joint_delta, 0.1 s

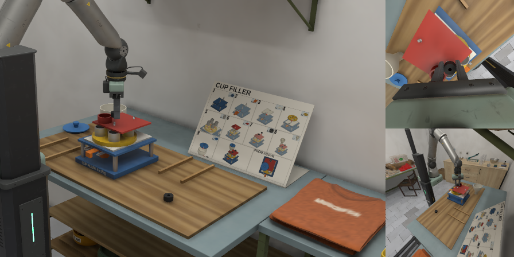R joints 106 24 9 115 -6 40 -140, -31 -448 1003, -1 0 -100, -73 69 1, 28. Torso joints 594. Base. Camera -1266 688 1590, 58 -73 -35, -77 -64 5

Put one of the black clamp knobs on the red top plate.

R502511508501502488483472 B500500500
